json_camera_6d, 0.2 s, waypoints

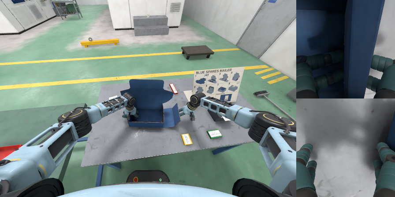R 271 141 761, -13 63 76, -99 -11 -8, 112, tips 18 -66 131, 19 64 132, -19 64 132, -19 -66 131. L -133 152 791, -4 67 74, -100 -4 -1, 4, tips 19 13 107, 19 -7 108, -19 -8 108, -19 12 108. Base. Head 0 50. Camera 706, 0 -64 -77
{"right": {"position": [0.271, 0.141, 0.761], "rotation": [-0.037, 0.766, -0.642, -0.990, -0.114, -0.079], "gripper": 0.112, "thumb": [0.018, -0.066, 0.131], "index": [0.019, 0.064, 0.132], "middle": [-0.019, 0.064, 0.132], "ring": [-0.019, -0.066, 0.131]}, "left": {"position": [-0.133, 0.152, 0.791], "rotation": [-0.023, 0.737, -0.676, -0.999, -0.042, -0.012], "gripper": 0.004, "thumb": [0.019, 0.013, 0.107], "index": [0.019, -0.007, 0.108], "middle": [-0.019, -0.008, 0.108], "ring": [-0.019, 0.012, 0.108]}, "base": [0.000, 0.000, 0.000], "head": [0.001, 0.872]}

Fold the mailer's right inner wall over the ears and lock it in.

{"right": {"position": [0.255, 0.130, 0.750], "rotation": [-0.037, 0.761, -0.647, -0.954, -0.219, -0.203], "gripper": 0.112, "thumb": [0.018, -0.066, 0.131], "index": [0.019, 0.068, 0.131], "middle": [-0.019, 0.068, 0.131], "ring": [-0.019, -0.066, 0.131]}, "left": {"position": [-0.135, 0.160, 0.797], "rotation": [-0.021, 0.715, -0.698, -0.999, -0.047, -0.018], "gripper": 0.000, "thumb": [0.019, 0.006, 0.102], "index": [0.019, 0.004, 0.098], "middle": [-0.019, 0.004, 0.098], "ring": [-0.019, 0.002, 0.099]}, "base": [0.000, 0.000, 0.000], "head": [0.002, 0.872]}
